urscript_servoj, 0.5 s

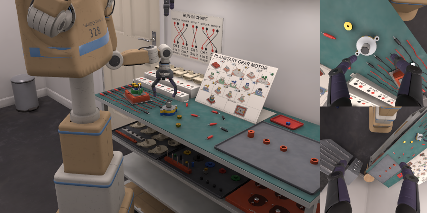R joints 154 -8 -141 68 -74 79 55, 385 -140 638, 0 0 -100, 0 100 0, 126, tips 0 -74 146, 0 74 147. L joints 1 1 28 97 -5 -98 -18, 291 426 107, -1 1 -100, -100 -9 1, 83, tips 0 50 146, 0 -49 147. Torso joints 711. Base. Camera 529 -1328 809, -14 91 -40, 99 14 -1
servoj([2.6832, -0.1389, -2.4620, 1.1808, -1.2915, 1.3785, 0.9549]) # right
rq_move(0) # right
set_thumb([0.000, -0.074, 0.146]) # right
set_index([0.000, 0.074, 0.147]) # right
servoj([0.0204, 0.0168, 0.4947, 1.6875, -0.0838, -1.7179, -0.3203]) # left
rq_move(87) # left
set_thumb([0.000, 0.050, 0.146]) # left
set_index([0.000, -0.049, 0.147]) # left
set_torso([0.711])
set_base([0.000, 0.000, 0.0000])

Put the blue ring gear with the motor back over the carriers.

servoj([2.6847, -0.1377, -2.4595, 1.1830, -1.2932, 1.3777, 0.9555]) # right
servoj([0.0656, 0.0272, 0.3907, 1.5912, -0.0594, -1.6630, -0.2321]) # left
rq_move(86) # left
set_index([0.000, -0.050, 0.147]) # left
set_base([0.000, 0.000, 0.0001])
